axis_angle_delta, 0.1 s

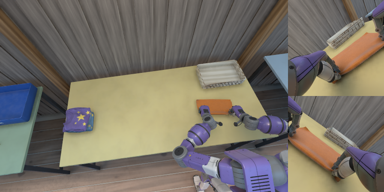R 474 -89 800, 22 -2 -97, 97 -7 22, 0, tips 15 38 125, 22 51 126, 2 51 126, -12 47 122. L 506 118 800, 22 -5 -97, -95 20 -23, 0, tips 17 -39 125, 23 -54 126, 5 -52 126, -13 -47 122. Base. Camera 78 571 1943, 49 -1 -87, -12 -99 -6

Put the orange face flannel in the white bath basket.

right position: 0.1 0.0 0.5; thumb: 0.5 3.6 -1.9; index: -0.3 -2.2 -1.1; middle: 0.2 -1.0 -0.5; ring: 0.0 0.1 0.0
left position: 0.1 0.0 0.4; rotation: -0.34 0.94 0.02 0.1; thumb: 0.2 -3.7 -1.9; index: -0.4 2.2 -1.1; middle: -0.1 1.2 -0.6; ring: 0.0 -0.1 0.0
base: 0.0 0.0 0.0
